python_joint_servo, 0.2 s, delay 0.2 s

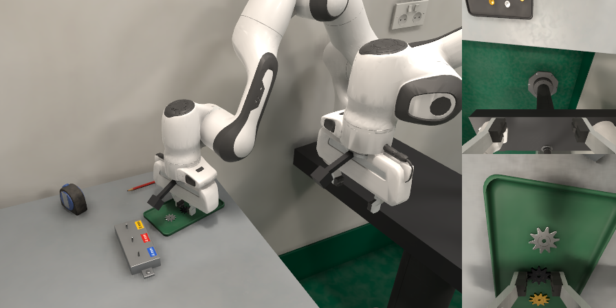R joints 2 32 3 114 -2 34 -12, 666 -312 17, 0 0 -100, 30 -95 0, 28. L joints 30 -3 6 128 0 55 35, 481 61 234, 0 0 -100, 0 -100 0, 80. Camera 1034 515 734, -44 -73 -53, -86 52 1
right.servo_j([0.029, 0.560, 0.050, 1.992, -0.042, 0.590, -0.202])
right.gripper.move(0.028)
left.servo_j([0.519, -0.050, 0.098, 2.230, 0.006, 0.962, 0.613])
left.gripper.move(0.080)

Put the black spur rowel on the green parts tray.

right.gripper.move(0.043)
